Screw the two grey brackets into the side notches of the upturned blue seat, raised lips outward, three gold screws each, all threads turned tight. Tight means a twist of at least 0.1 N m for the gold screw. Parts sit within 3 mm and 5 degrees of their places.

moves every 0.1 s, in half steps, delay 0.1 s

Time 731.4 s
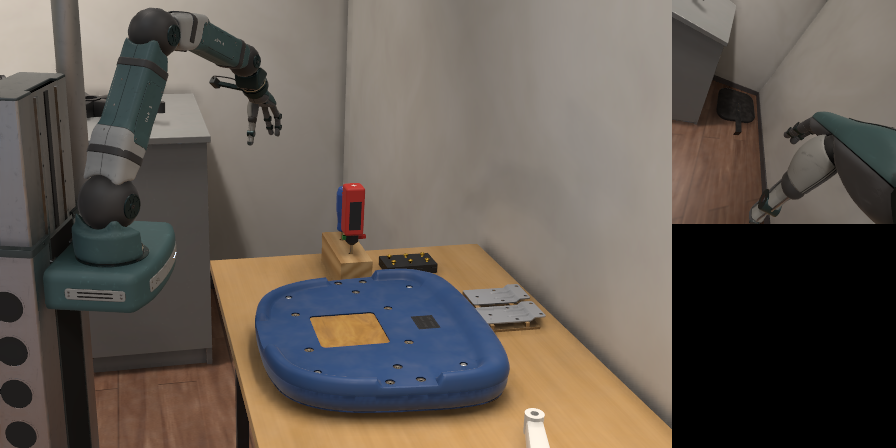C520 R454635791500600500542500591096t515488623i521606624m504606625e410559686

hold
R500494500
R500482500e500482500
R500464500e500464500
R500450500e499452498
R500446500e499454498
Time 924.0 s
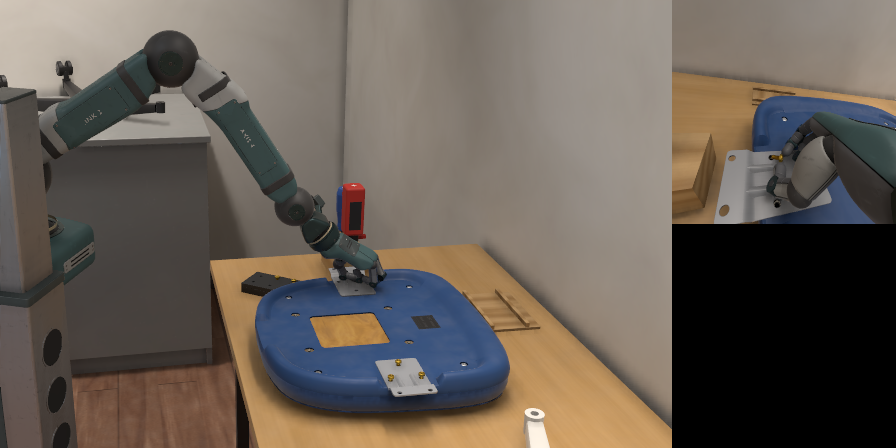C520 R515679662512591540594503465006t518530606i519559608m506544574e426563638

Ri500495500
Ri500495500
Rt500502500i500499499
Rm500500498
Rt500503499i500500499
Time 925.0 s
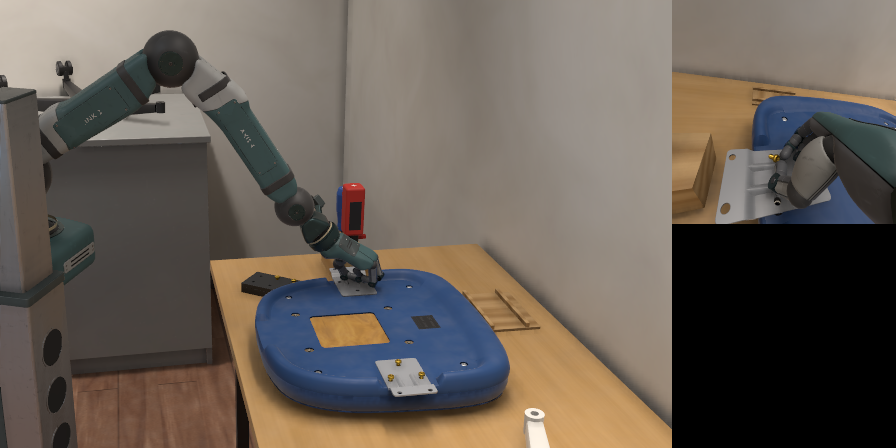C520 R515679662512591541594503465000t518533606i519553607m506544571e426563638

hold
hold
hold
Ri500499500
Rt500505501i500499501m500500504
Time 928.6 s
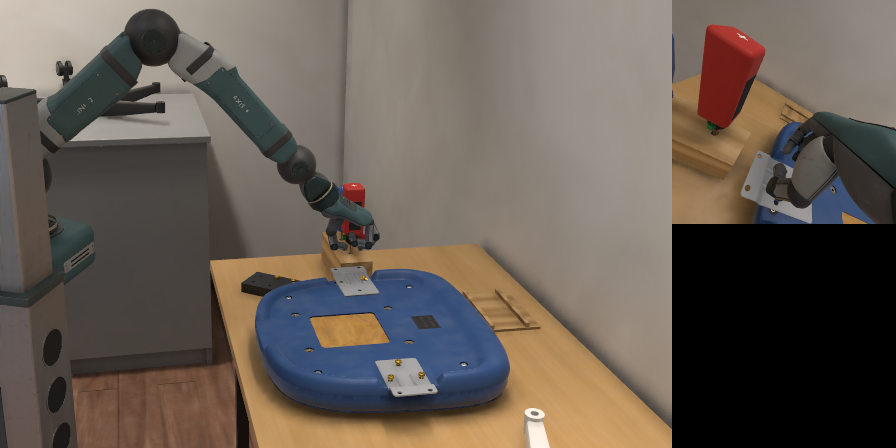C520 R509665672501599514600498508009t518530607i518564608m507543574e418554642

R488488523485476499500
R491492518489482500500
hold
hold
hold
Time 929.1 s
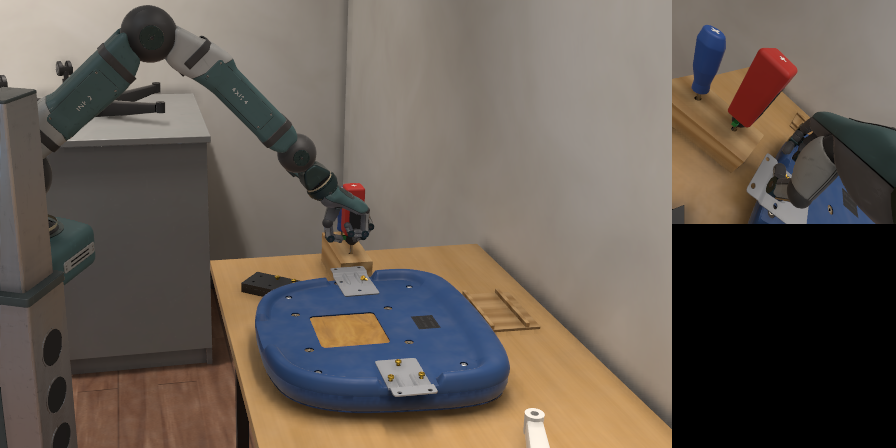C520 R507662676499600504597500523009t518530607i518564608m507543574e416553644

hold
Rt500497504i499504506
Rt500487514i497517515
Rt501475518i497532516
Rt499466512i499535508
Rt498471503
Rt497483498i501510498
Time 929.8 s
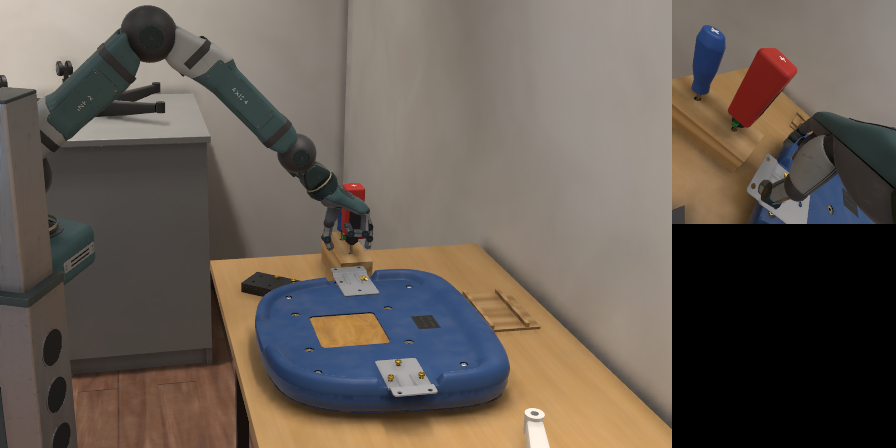C520 R507662676499600504597500523058t518499625i515601625m507543574e416553644

hold
Rt499497499
hold
hold
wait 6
R499520502t500507502i500494502
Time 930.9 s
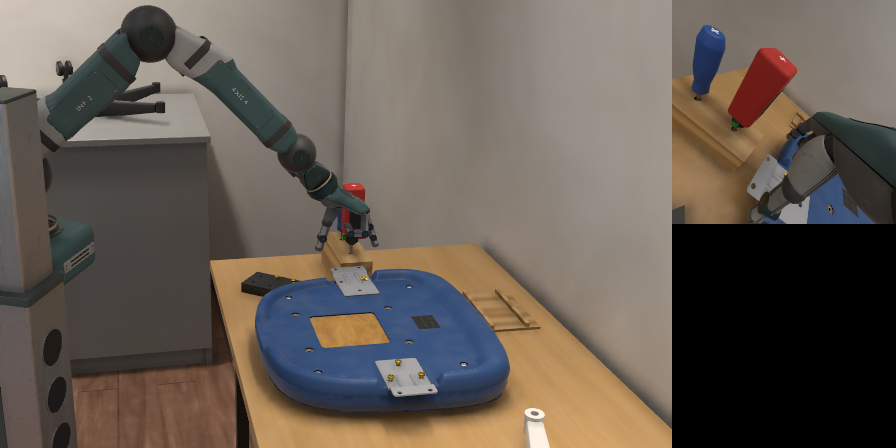C520 R507662676499600504597500523072t515487623i515606624m507543574e416553644

R499542502t500508502i500492502
R499546502t500509502i500491502m500500498
R502534501t500502501i500497501m499500500
R500524500t500504501i500497501m500500499
R500522500t500503499i500498499m500500501
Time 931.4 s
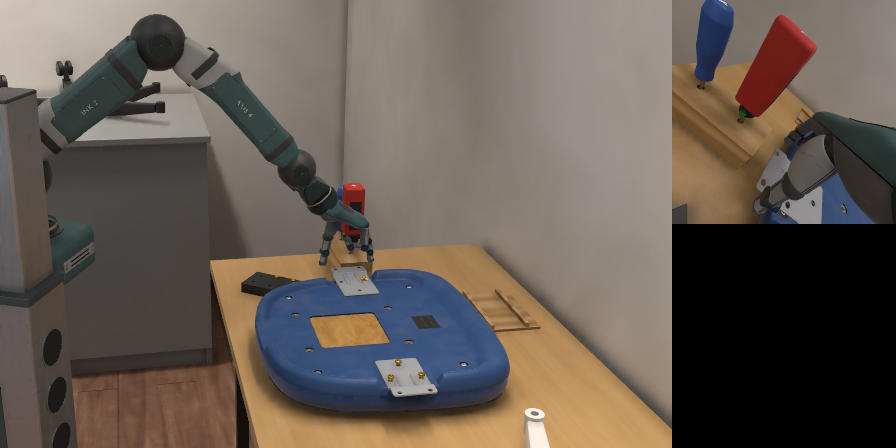C520 R507671676499600504597500523060t515495625i515597626m506543573e420558645

R500522500t500501500i500498500
R500520500t500501500i500499500m500500498
R498514499t500498500i500501500m500500501
Rt500503500i500497500m500500499
R500500500t500503500m500500498
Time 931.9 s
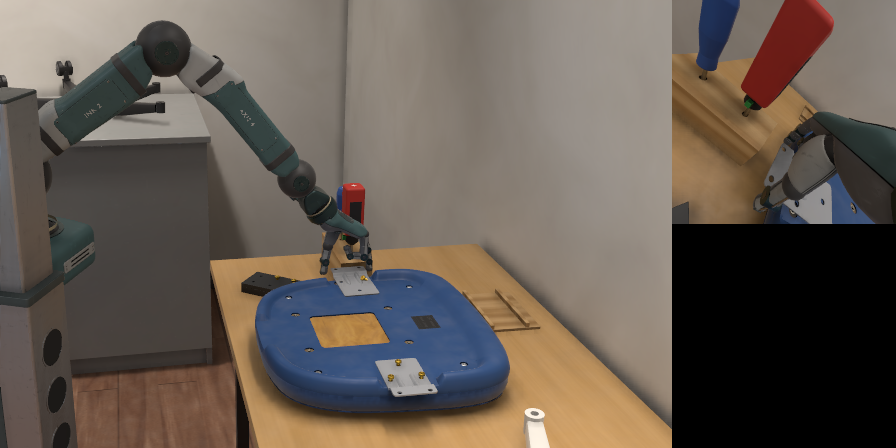C520 R507675676499600504597500523056t515498625i515594626m506543573e422560646

Rt500502499i500498499m500500501
Rt500509499i500492499
Rt500502500i500498500m500500501
Rt500502500m500500501
Rt500502500i500496500
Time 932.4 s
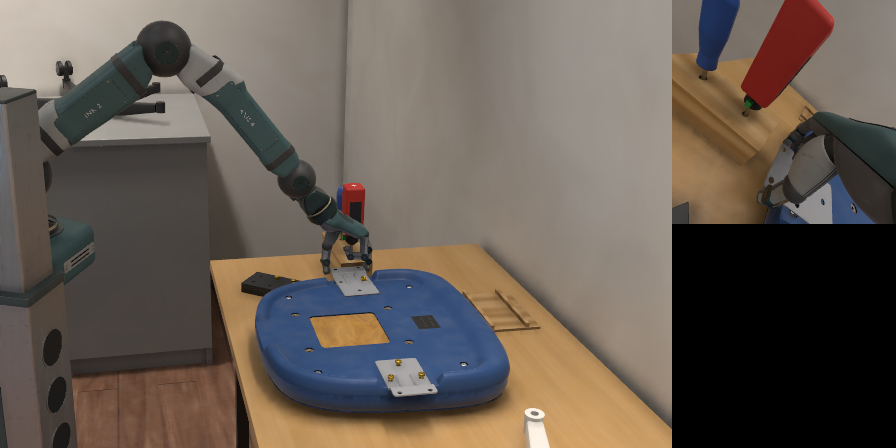C520 R507675676499600504597500523049t515503625i515590626m506543573e422560646

Rt500504500i500494500m500500498
Rt500504500m500500497
Rm500500497
Rm500500497
hold
Rm500500498
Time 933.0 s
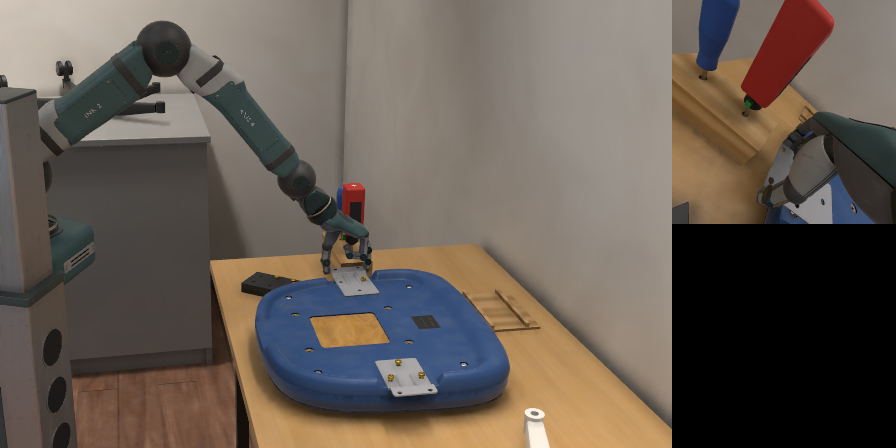C520 R507675676499600504597500523046t515504624i515588625m506543569e422560646

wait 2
R500498500
R500496500
R498496499
R496498499502502501500
R494498498
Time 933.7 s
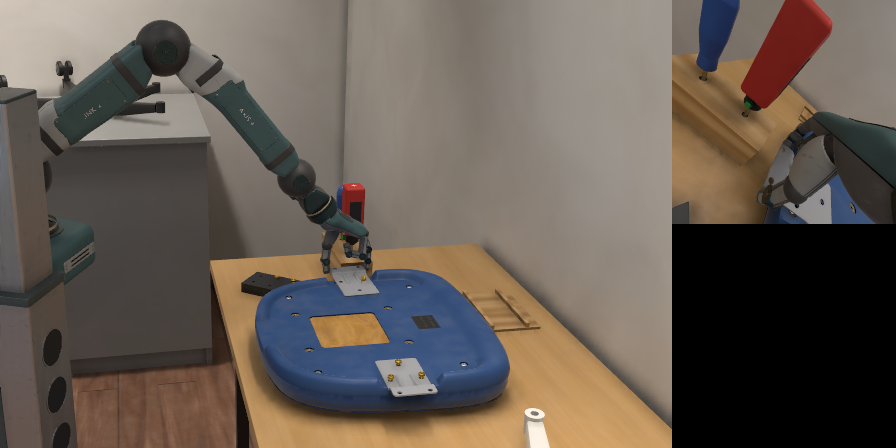C520 R507675676499600504597500523046t515504624i515588625m506543569e421559645

R494498498503504499500
R494498498503504499500
R496500499502504501500
R498500499
hold
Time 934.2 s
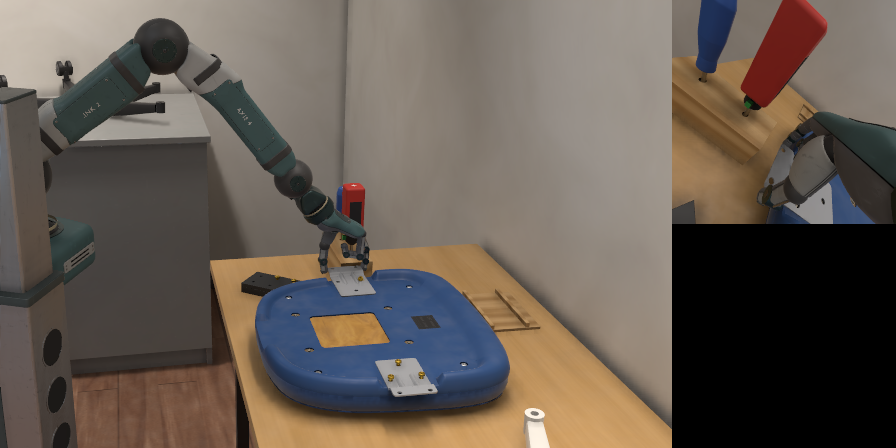C520 R506675676499600507598499520046t515504624i515588625m506543569e421559645

R498502499
hold
R500502500
hold
hold
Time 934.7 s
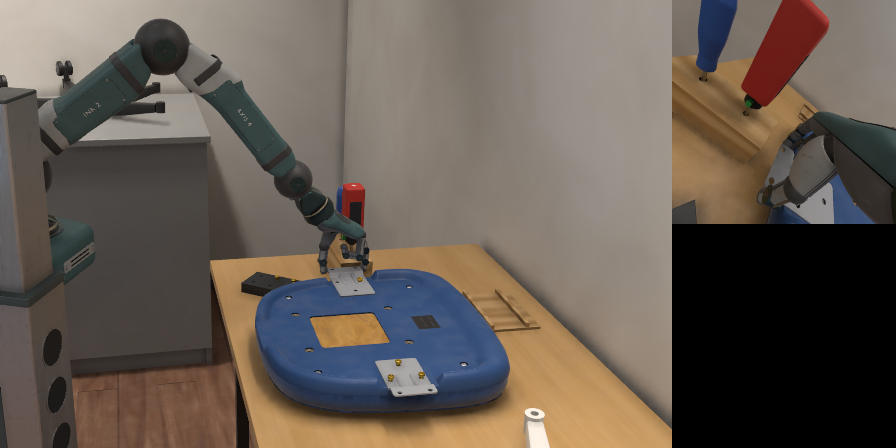C520 R506675676499600507598499521046t515504624i515588625m506543569e421559645

hold
R500498500
R500496500
R500496500502502501500
R502498501
R502500501502504501500
R503500499502504501500
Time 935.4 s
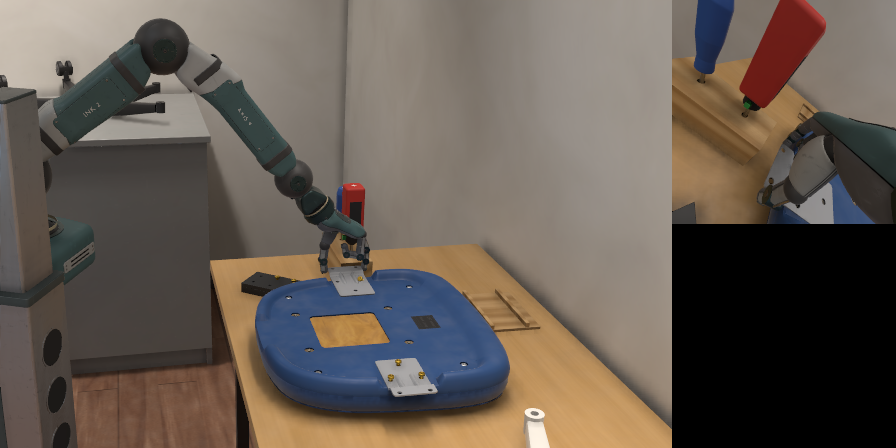C520 R506675676499600508598500519046t515504624i515588625m506543569e421559645

hold
hold
R500502500
R500504500
hold
hold
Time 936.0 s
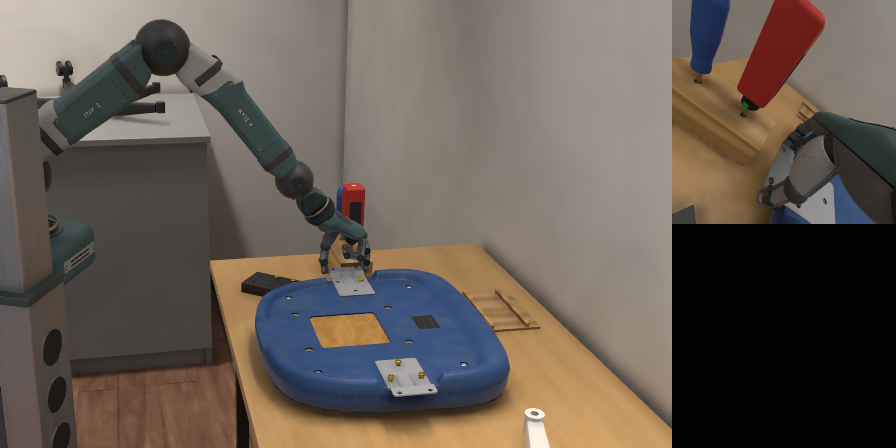C520 R506675676499600508598500518046t515504624i515588625m506543569e421559645

hold
R500502500t501502500i500498500
Rt500499500i500499500
Rt500498500i500502500
R500500500t500496500i500504500
Rt500496500i500504500
Rt500498500i500504500m500500501
Rt500499500m500500503
Rm500500504
R500484494500502500500m500500504
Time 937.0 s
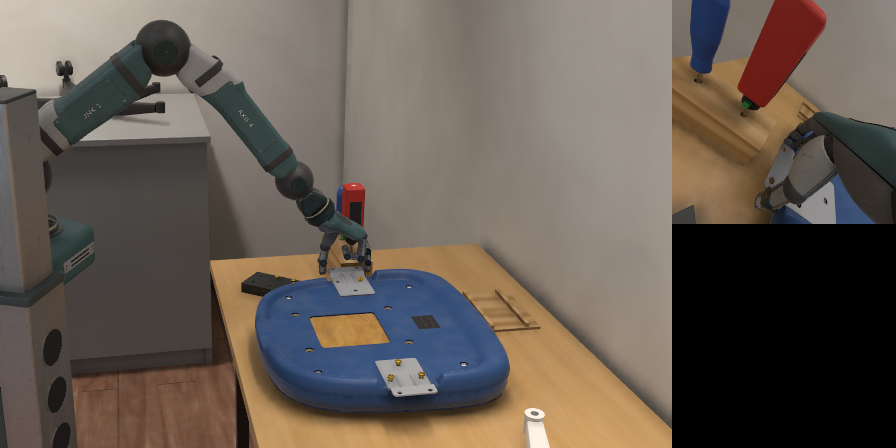C520 R506676676499600508598500518054t515500624i515594626m506543571e421559645

R504454482500504500500
R507438468500506500500
R508440458500508500500
R509456456500508500500m500500501
R509466463500506500500
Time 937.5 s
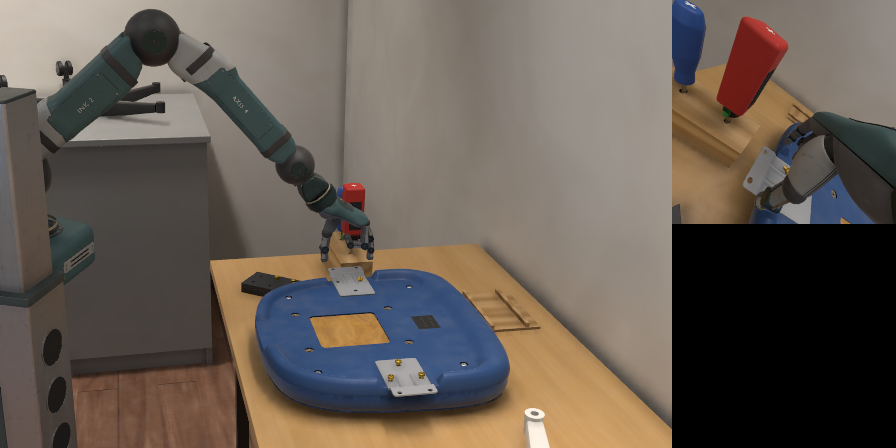C520 R508664669499600509599500513054t515500624i515594626m506543574e416553641

R507478475500504500500
hold
hold
hold
Ri500501500
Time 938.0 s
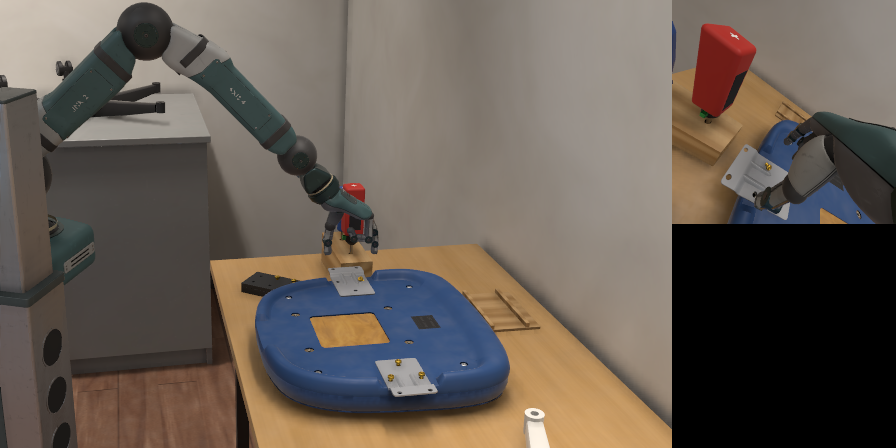C520 R509661665499600508599500511056t515498624i515595625m506543574e415551639

Rt500498500i500502500
Rt500495500i500506500
Rt500491499i500509499
Rt500491499i500509498
Rt500493499
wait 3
R466504520499492497500t500510501i500495501
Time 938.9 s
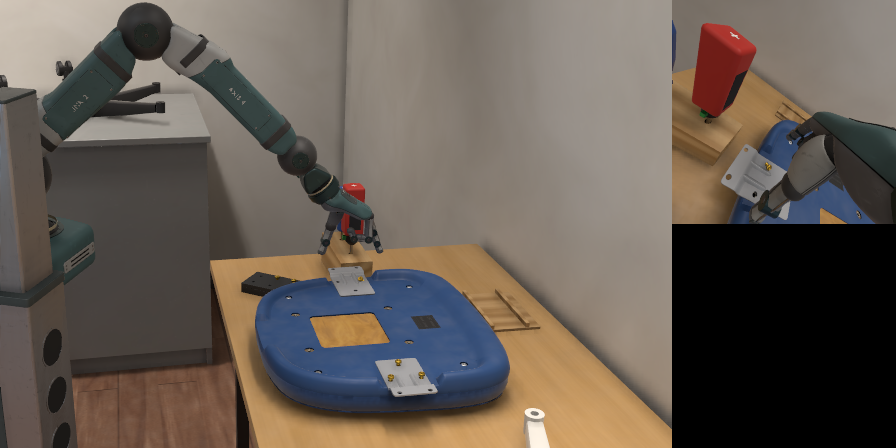C520 R509661665499600508599500511071t515488623i515605624m506543574e415551639

R432508538497484497500t500516500i500488501
R411510547495480496500t500515499i500487501
R411512547495478496500t500512493i500491498
R413514548495478496500t500512486i500491489
R414514551495478496500t501510485i501488482
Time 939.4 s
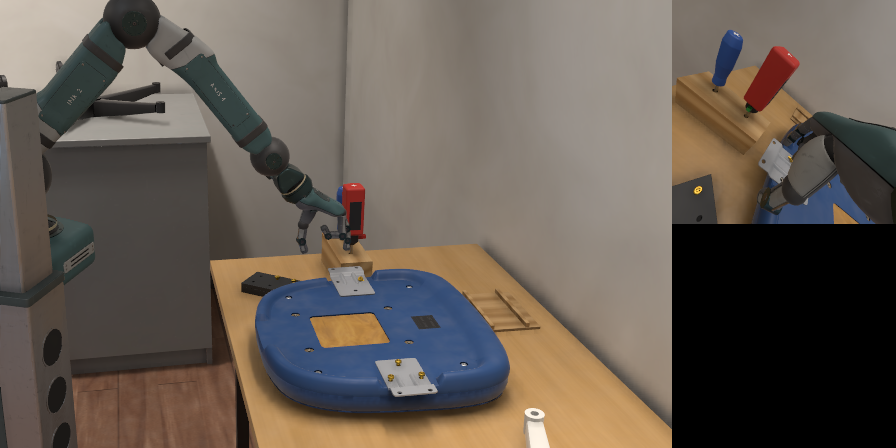C520 R491663674502600505597497525044t515508620i515589625m506543574e407545643

R417522549495478496500t501511489i501490485
R423536545497478497500t501512495i501490492
R444554533499484497500i501490498
R465568522498490499500t501510499i501488500
R485566512t500498499i500500499m500500499
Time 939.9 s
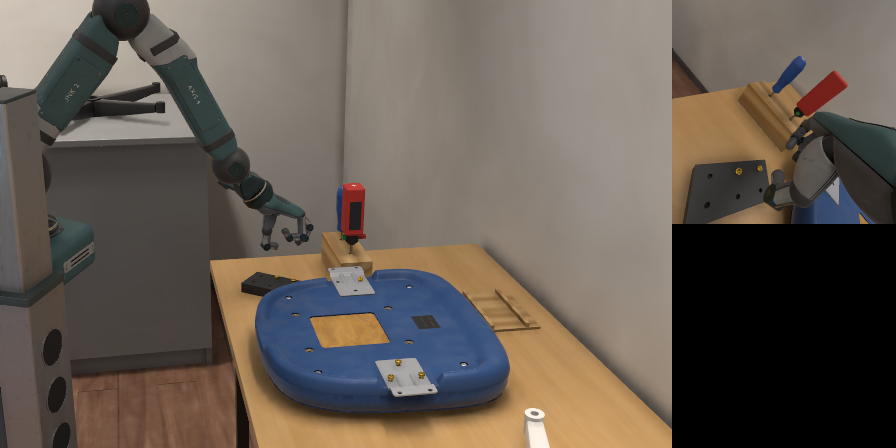C520 R474670683505600503591494541019t517523607i517572608m506543574e404545647

R494552506t500498499i500501499m500500497
R497528501t501502500i501496500m500501500
R500510500t500502500i500496500m500500501
Rt500503500i500496500
Rt500503500i500498500
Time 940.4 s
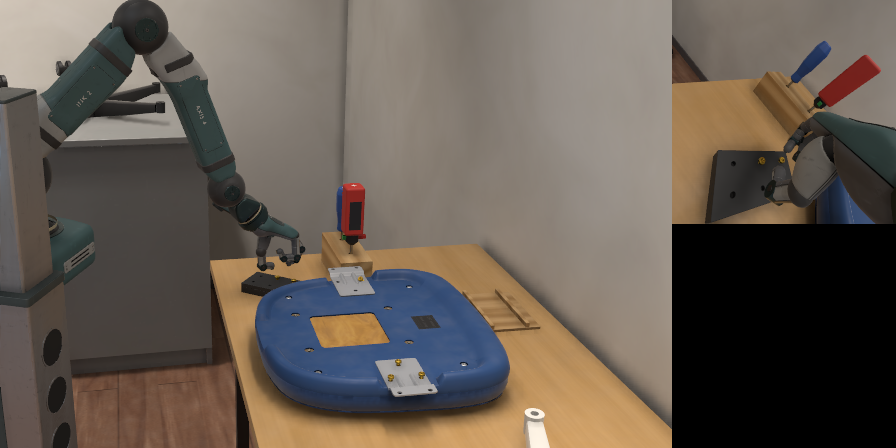C520 R472681685505600502590495543013t517527606i517566607m506543574e411551651

Rt500501500i500498500m500500499
Rm500500497
R499500502m500501500
R497512509500498500500t500501500m500500501
R491526518500496500500i500499500
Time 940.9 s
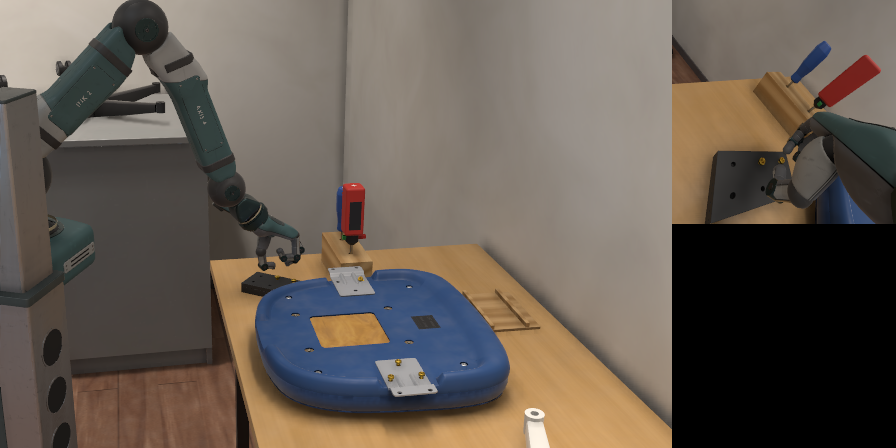C520 R472682685505600502590495543011t517528606i518564607m506544573e411552652

R491530518500496500500i500498500m500500499
R494524511i500499500m500500501
R496518505t501501500i500501500
R499516504i500501500
R499516502t500501500
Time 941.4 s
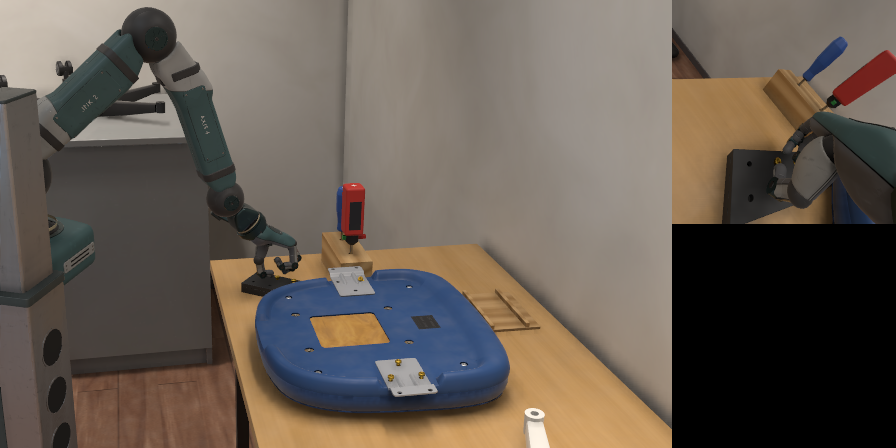C520 R471688688504600503589495545009t518530606i518564608m506543574e414555654

R500516500
hold
R500504500
Rt500503500i500497500
Rt500504500i500495500
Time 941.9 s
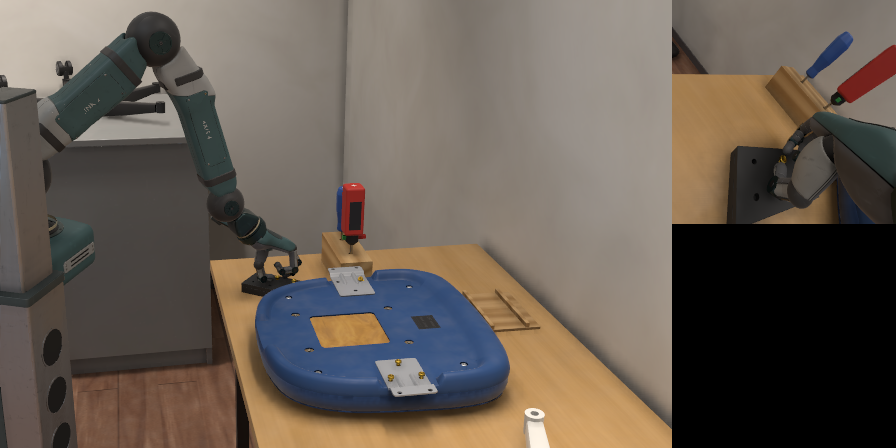C520 R471690688504600503589495545008t517531606i518564608m506543574e415557655

Rt500504501
Ri500495500
Ri500500501
Rt500502500i500501500
Rt500498499i500499499m500500499
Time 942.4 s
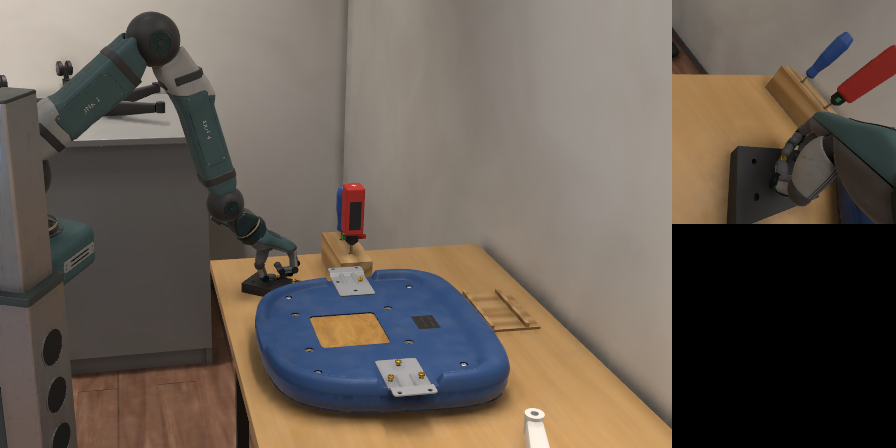C520 R471690688504600503589495545001t517535606i518559608m506543574e415557655

Rt500498500i500498499m500500498
Rm500500497
R500498500i500498500
R500494500m500500498
R500488500t501500500
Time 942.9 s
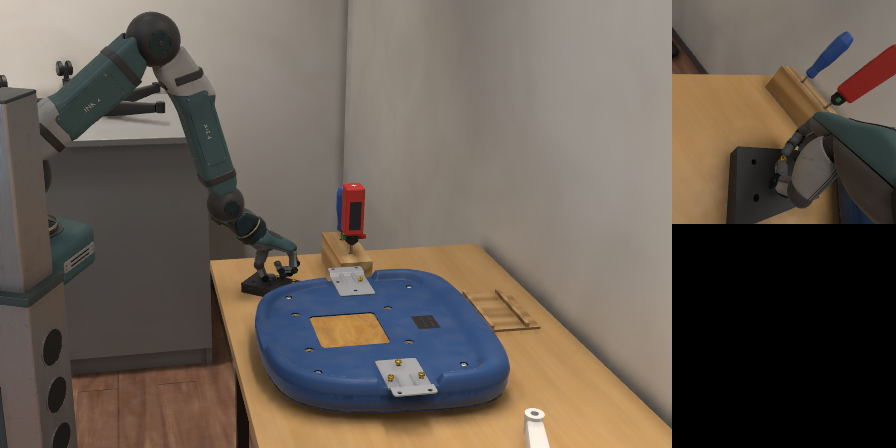C520 R471690688504600503589495545002t517533606i518557608m507543571e415557655

R500482500t500501500
R500474500
R500470500i500499500
R498478499t500502499
hold
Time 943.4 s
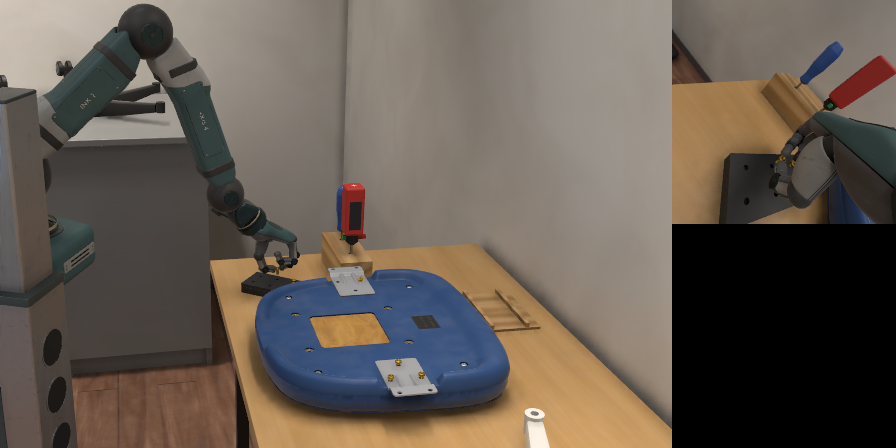C520 R471684688505600503589495545001t517534606i518557608m507543571e412553654

Ri500498499
hold
R502496501
R503464499
R506422496
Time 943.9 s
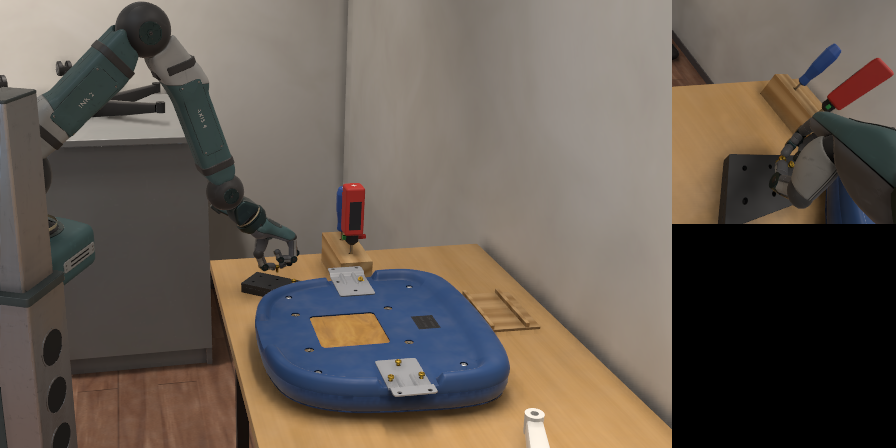C520 R471681688504600503589495545001t517534606i518557608m507543571e410551653

R523410476500506500500
R548428455500514500500
R569462435500520500500
R579486426500520500500
R581498420500520500500
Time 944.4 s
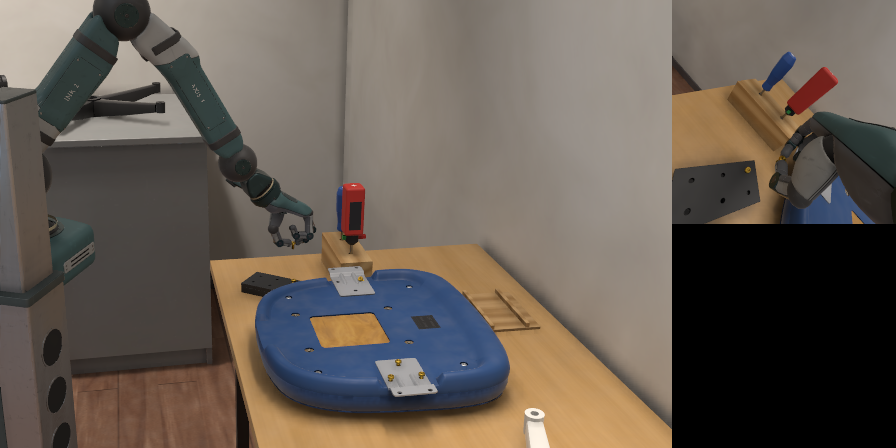C520 R481667678505600502593495536001t517534606i518557608m507543571e404544645

R582500418500520500500
R582500418500520500500
R582500418500518500500
R580506422500518500500
R575514427501516498500
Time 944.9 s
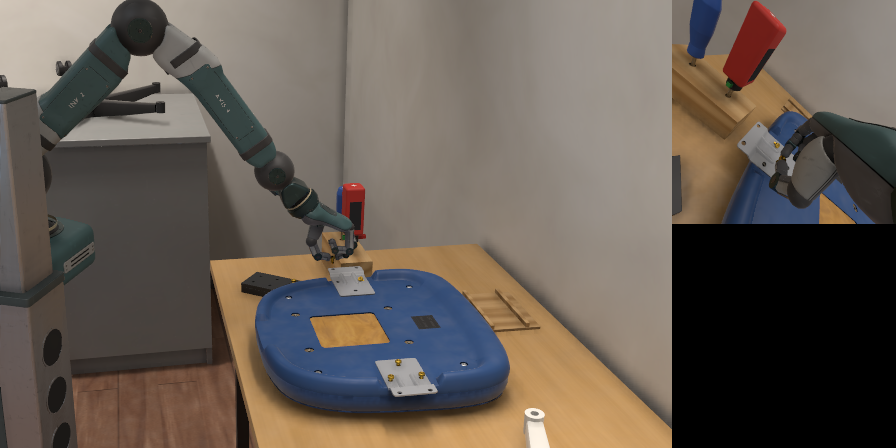C520 R504667657504600501598495517001t517534606i518557608m507543571e415551637

R550530448499510497500
R525542471
R508534488
R502516494
hold
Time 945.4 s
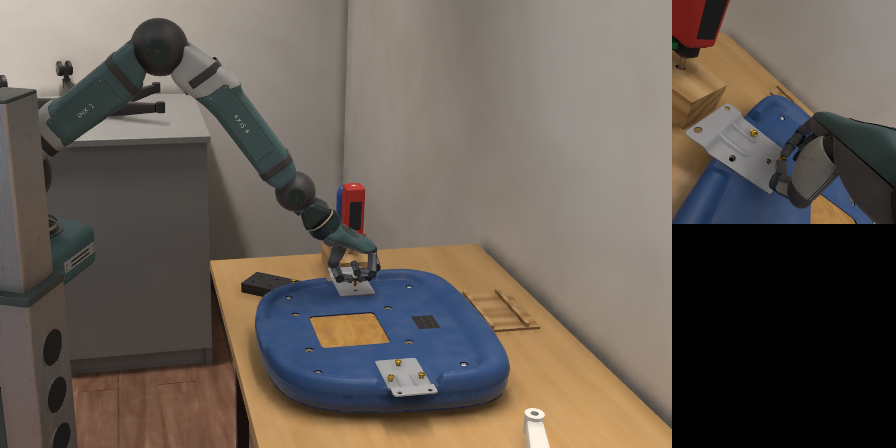C520 R511674649505600501599495513001t517534606i518557608m507543571e422557634

hold
R500504506
R502510511
R502512511
R501510509500498500500
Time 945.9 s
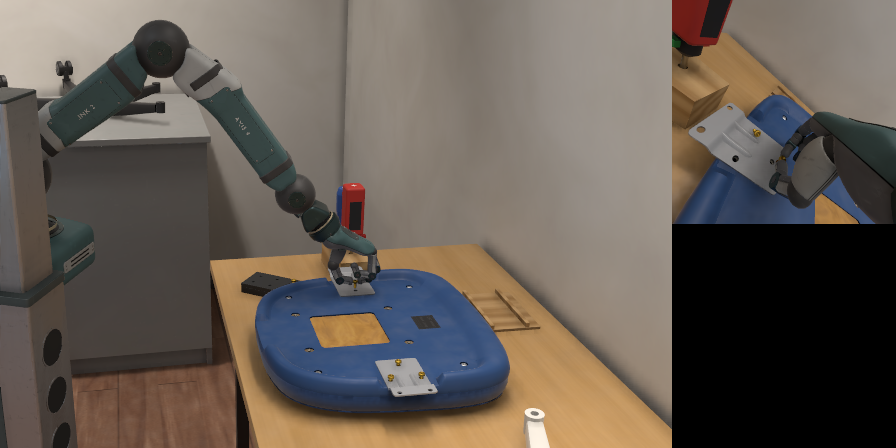C520 R512676651505600501599495513001t517534606i518557608m507543571e423559635

R499508504
R499508502
R500506500
hold
hold
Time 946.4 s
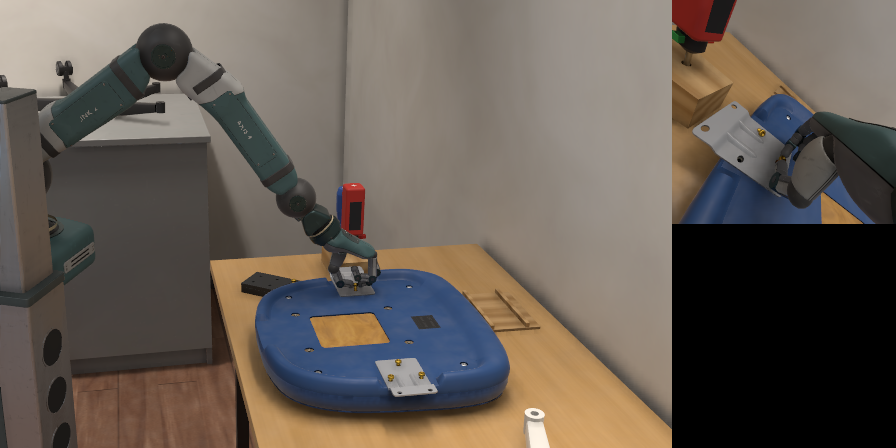C520 R512677652505600501599495514001t517534606i518557608m507543571e424560636

R498504499
R498506499
hold
R500502500
hold
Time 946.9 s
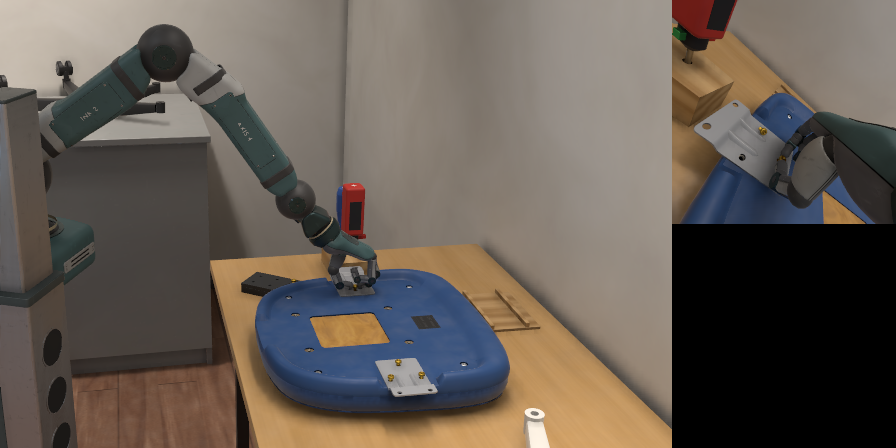C520 R511678651505600501599495514001t517534606i518557608m507543571e424560636

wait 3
Ri500499500
Rt500499500i500501500
Rt500496502i500503500
Rt500494501i500505499
Rt500497500i499504500
Ri499504500m500500501
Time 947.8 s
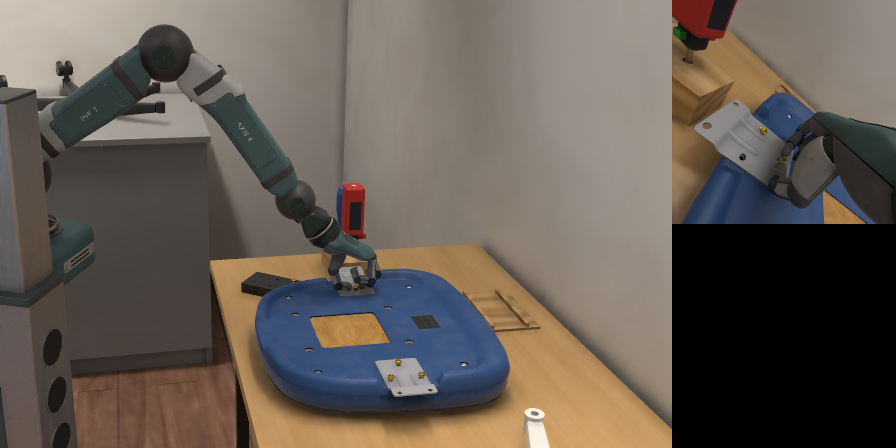C520 R511678651505600501599495514007t517530606i518562607m507543571e424560636

Rm500500502
Ri500501500
R498498499m500500502
hold
R498494499
R500488500m500500501
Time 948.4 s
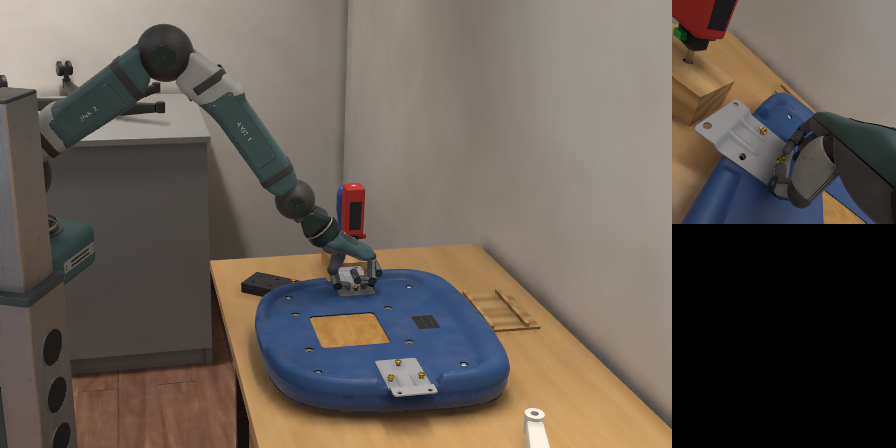C520 R511678651505600501599495514008t518531606i518564608m507543573e424560636

R502476494500502500500
R504470489
R503476491500502500500
hold
hold
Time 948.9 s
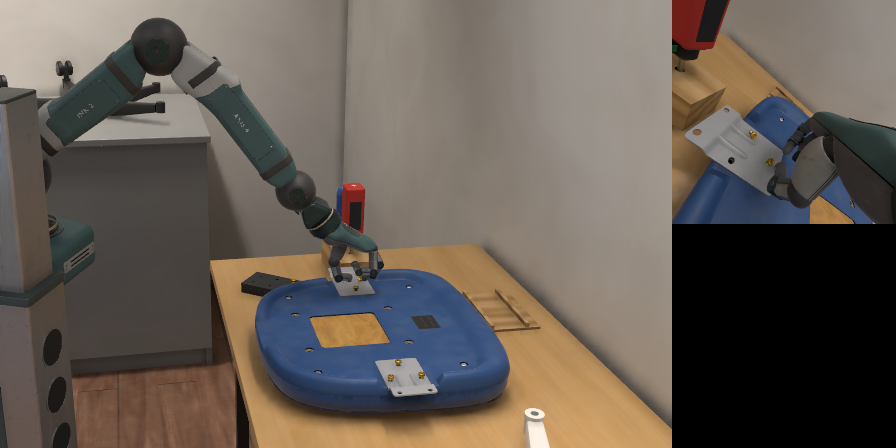C520 R512673650506600501599494513007t518531606i518564608m507543574e422557635

hold
R482472515500496500500
R465450534500492500500
R444456557500488500500
R431484569500486500500
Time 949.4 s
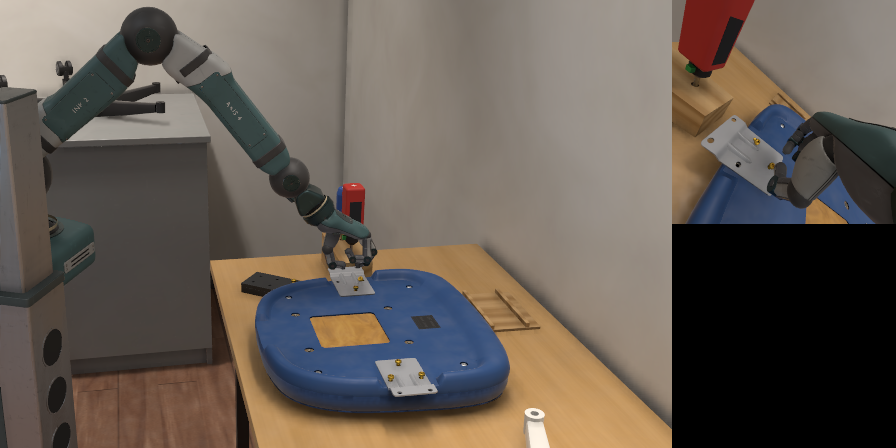C520 R505666656506600501598494517007t518531606i518564608m507543574e415551636

R425500575500482500500
R423502579500482500500
R423506579499482502500
R427516574499482502500
R443542560499484502500
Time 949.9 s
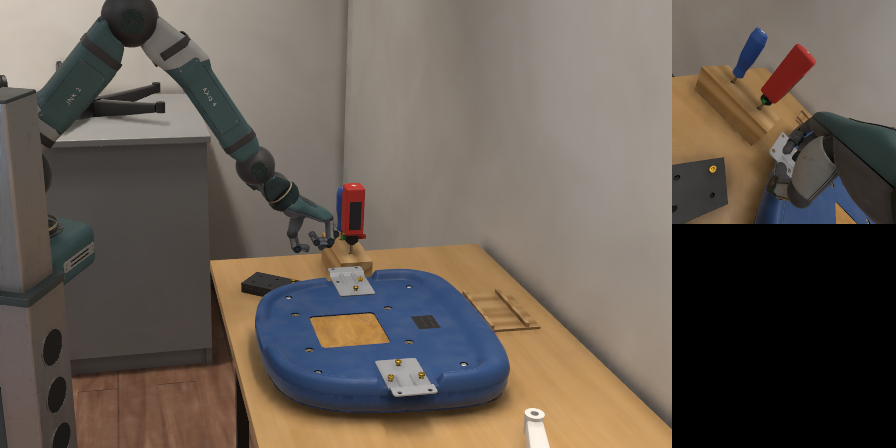C520 R486667675505600502594494533007t518531606i518564608m507543574e407546643

R459566543500490500500
R479570522
R492558510
R499532504500500500500
hold
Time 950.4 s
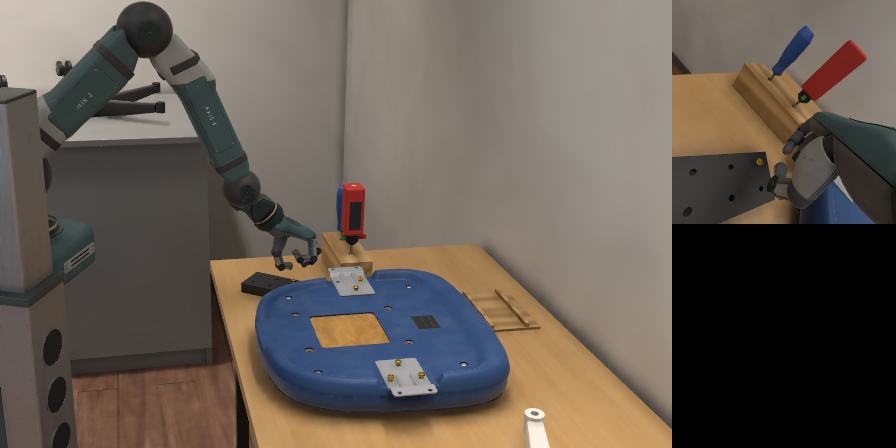C520 R481681680505600502593495537007t518531606i518564608m507543574e414553649

hold
hold
R496516511500498500500
R493530519500496500500
R491532518500496500500
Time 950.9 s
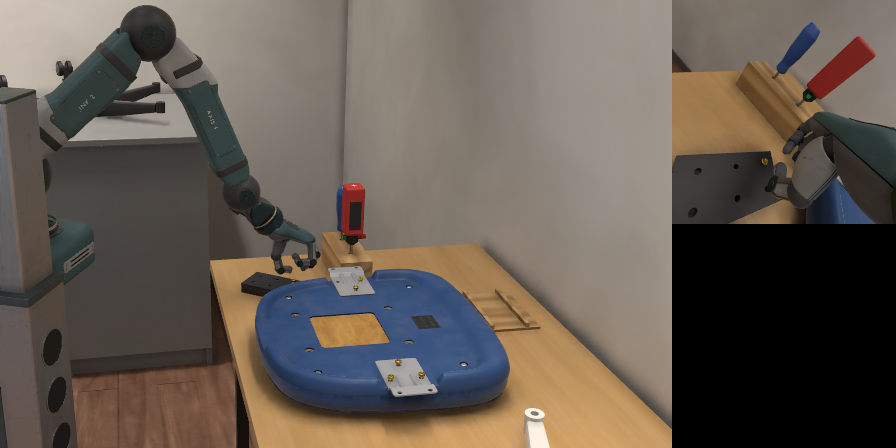C520 R480684682505600502592495539007t518531606i518564608m507543574e415555651

R496522511
R498516506
R499514502
R499514502
R500514500
